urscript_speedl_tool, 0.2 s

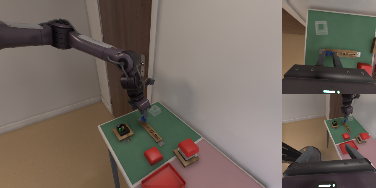R -51 309 89, -17 65 74, 95 -10 31, 110. L 22 460 507, 26 95 17, 55 -1 -84, 24. Camera 529, 1 56 83, 100 -2 0

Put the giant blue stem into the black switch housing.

speedl(in_tool([0.000, 0.000, 0.000, 0.00, 0.00, 0.00]), a=5) # right
rq_move(0) # right
speedl(in_tool([-0.014, 0.001, 0.041, 0.00, 0.00, 0.00]), a=5) # left
rq_move(198) # left
